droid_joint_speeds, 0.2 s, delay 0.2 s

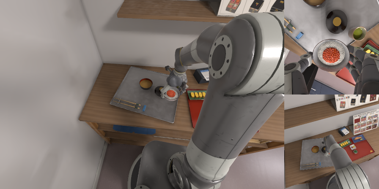R joints -25 12 -18 121 -9 55 40, 490 66 151, 0 1 -100, 63 -78 -1, 107, tips 0 -68 176, 30 54 178, 0 62 178, -30 55 178. Torso joints 748. Base. Camera 11 170 766, 56 11 -82, 19 -98 0

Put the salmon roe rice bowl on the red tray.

[0.35, -0.06, -0.16, 0.09, 0.04, -0.03, -0.51, 0.40, 0.000, 0.000, 0.000, 0.000, 0.000, 0.000, 0.000, 0.000, 0.000, 0.000, 0.000, 0.000, 0.000, 0.000, 0.000, 0.00]
